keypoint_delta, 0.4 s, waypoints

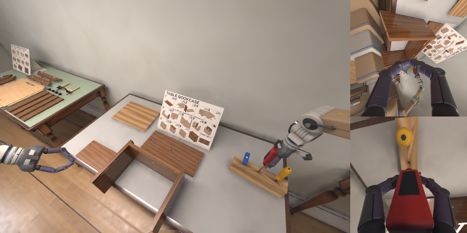R 461 616 331, -6 100 4, -64 0 -77, 35, tips 0 -24 145, 0 27 146. L -433 534 276, 72 66 19, 7 -35 93, 0, tips 0 11 144, 0 -2 144. Base. Head 0 44. Camera 815, 0 70 72, 100 0 0

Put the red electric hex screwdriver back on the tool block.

R501499500490500488509500511t500540477i500445464 L501499501500502500500501500t500500501i500499501 B500500501
